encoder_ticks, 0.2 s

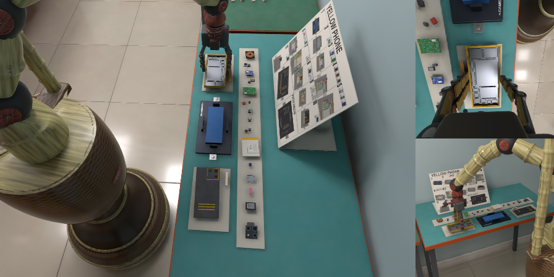R joints -47 29 31 77 0 43 130, 464 471 40, 0 -1 -100, -99 -13 0, 79. Torso joints 178. Base. Camera 612 -294 835, -13 49 -86, 98 19 -3
1508,2382,2401,2924,2044,2532,3532,79,178,0,0,2048

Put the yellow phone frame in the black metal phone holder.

1528,2339,2402,2955,2044,2543,3512,72,178,0,0,2048
